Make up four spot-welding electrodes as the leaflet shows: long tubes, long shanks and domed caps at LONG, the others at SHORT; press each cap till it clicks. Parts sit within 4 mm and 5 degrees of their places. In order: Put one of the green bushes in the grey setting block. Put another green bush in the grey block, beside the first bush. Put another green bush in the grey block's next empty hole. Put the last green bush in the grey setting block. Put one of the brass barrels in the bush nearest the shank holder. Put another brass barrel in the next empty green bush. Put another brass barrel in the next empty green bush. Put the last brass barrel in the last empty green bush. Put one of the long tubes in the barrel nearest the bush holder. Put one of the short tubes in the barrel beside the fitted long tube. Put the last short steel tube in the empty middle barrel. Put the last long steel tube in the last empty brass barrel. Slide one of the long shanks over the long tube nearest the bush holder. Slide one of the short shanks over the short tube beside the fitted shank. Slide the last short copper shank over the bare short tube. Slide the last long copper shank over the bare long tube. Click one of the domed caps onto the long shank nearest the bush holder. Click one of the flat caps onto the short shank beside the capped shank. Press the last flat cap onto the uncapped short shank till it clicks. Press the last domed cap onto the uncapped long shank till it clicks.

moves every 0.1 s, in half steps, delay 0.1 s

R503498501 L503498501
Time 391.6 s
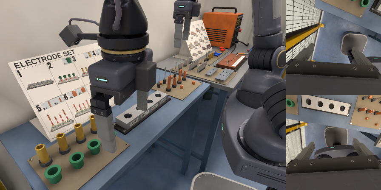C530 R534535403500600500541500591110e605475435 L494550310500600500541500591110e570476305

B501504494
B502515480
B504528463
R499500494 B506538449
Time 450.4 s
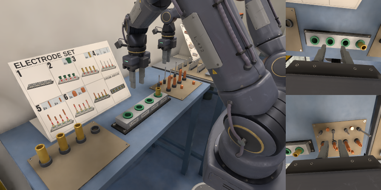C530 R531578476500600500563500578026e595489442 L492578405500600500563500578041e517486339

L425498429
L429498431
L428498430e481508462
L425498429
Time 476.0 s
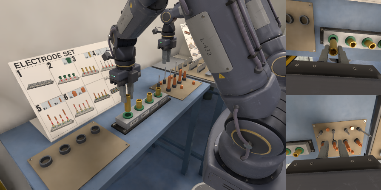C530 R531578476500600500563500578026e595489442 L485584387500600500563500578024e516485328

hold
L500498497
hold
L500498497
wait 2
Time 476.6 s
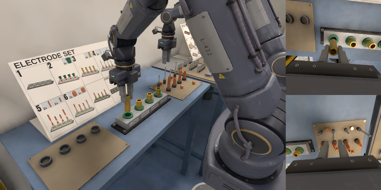C530 R531578476500600500563500578026e595489442 L485584387500600500563500578024e515485328

hold
L500510500
L501522502
L500524500
L502518499
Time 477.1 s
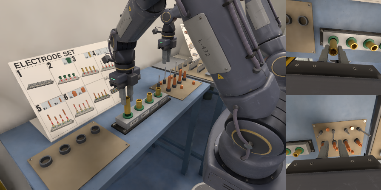C530 R531578476500600500563500578026e595489442 L485588388500600500563500578024e514485329

L502516499
L503518498
L502524499
L502526499
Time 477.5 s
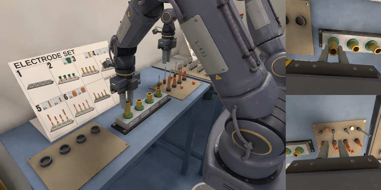C530 R531578476500600500563500578026e595489442 L485592388500600500563500578024e513487331

L502526499
L502522499
L502510499
hold
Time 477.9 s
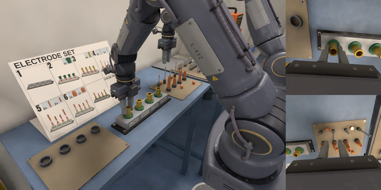C530 R531578476500600500563500578026e595489442 L485598388500600500563500578024e510489333

hold
L502500499500500500517
hold
hold
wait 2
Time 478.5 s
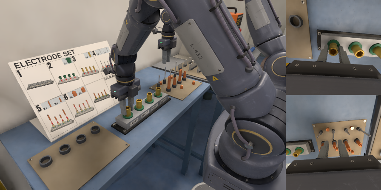C530 R531578476500600500563500578026e595489442 L485598388500600500563500578041e510489333

hold
L502488499
L502472499
L499450496
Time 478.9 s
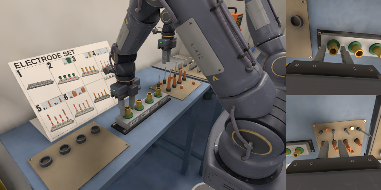C530 R531578476500600500563500578026e595489442 L485597388500600500563500578041e511489333

L497432492
L488426479
L477436460
L463450443
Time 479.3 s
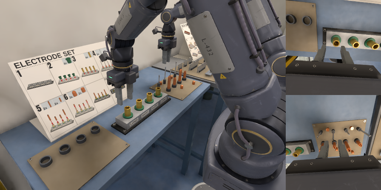C530 R531578476500600500563500578026e595489442 L481581383500600500563500578041e517484324

L455458429
L450466420
L449474418
L445476413
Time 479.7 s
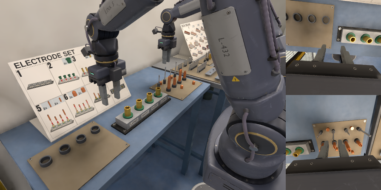C530 R531578476500600500563500578026e595489442 L470574366500600500563500578041e520482315

L447478415
L445480416
L449482421
L455482429
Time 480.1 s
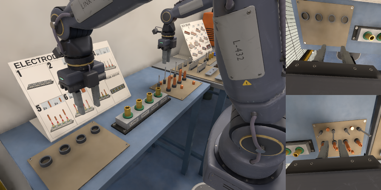C530 R531578476500600500563500578026e595489442 L458569348501600500563500578041e520482310

L471486449
L482492471
hold
L502498499
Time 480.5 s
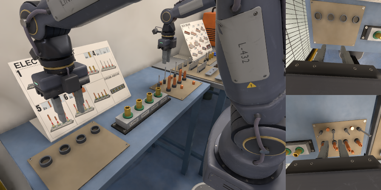C530 R531578476500600500563500578026e595489442 L453568340500600500563500578041e520483308

hold
hold
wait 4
R503514500
R501528502
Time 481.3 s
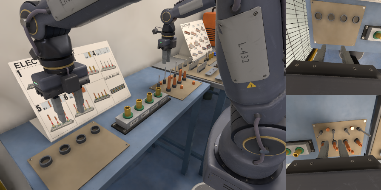C530 R531578476500600500563500578026e595489442 L453568340500600500563500578041e520482308

R501538502
R502542499
R503538498
R503530500
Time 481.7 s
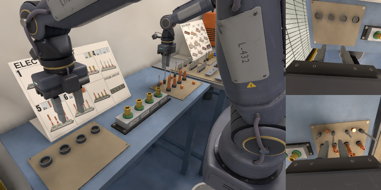C530 R531586476500600500563500578026e592492444 L453568341500600500563500578041e520483308

R503516500
hold
R502498499
R502498499500500500474
